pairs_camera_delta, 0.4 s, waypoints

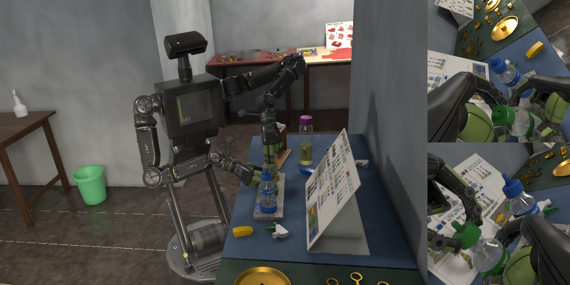R 220 128 1440, 96 17 21, 13 39 -91, 47, tips 15 13 124, 24 75 126, 6 75 125, -10 43 56, -22 42 51. L 218 60 1414, 12 90 41, -1 -42 91, 27, tips 15 -26 124, 24 -66 125, 5 -68 125, -10 -42 56, -22 -42 51. Base. Camera 1642, -11 -90 -41

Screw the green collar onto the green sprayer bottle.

R: position x=+0 y=+0 z=+0 rotation rx=+0.0 ry=+0.1 rz=+0.0 grip=-15 thumb thumb_x=+1 thumb_y=+24 thumb_z=-4 index index_x=-2 index_y=-11 index_z=-2 middle middle_x=-1 middle_y=-11 middle_z=-2 ring ring_x=+0 ring_y=+0 ring_z=+0 little little_x=+1 little_y=-1 little_z=+0 | L: position x=+2 y=+1 z=+0 rotation rx=+3.3 ry=+28.1 rz=+13.0 grip=-15 thumb thumb_x=+2 thumb_y=-28 thumb_z=-10 index index_x=-2 index_y=+14 index_z=-5 middle middle_x=+0 middle_y=+15 middle_z=-6 ring ring_x=+0 ring_y=+0 ring_z=+0 little little_x=+0 little_y=+0 little_z=+0 | base forward=+0 left=+0 turn_left=+0.0
